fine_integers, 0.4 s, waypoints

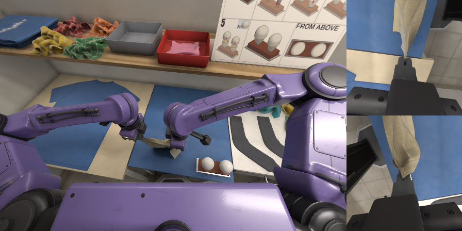R 281 -21 222, 0 0 -100, 98 -20 0, 2. L 314 148 222, 0 0 -100, -98 19 0, 2. Base. Head 0 57. Camera 120 0 696, 54 0 -84, 0 -100 0
28105,-2084,22228,24267,19890,28,208,31390,14793,22204,19931,-24249,-40,225,0,0,0,5,10015

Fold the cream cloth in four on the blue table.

28017,-2377,22219,24285,19869,25,442,31402,15000,22192,19931,-24247,-42,451,-1,0,-2,24,10022
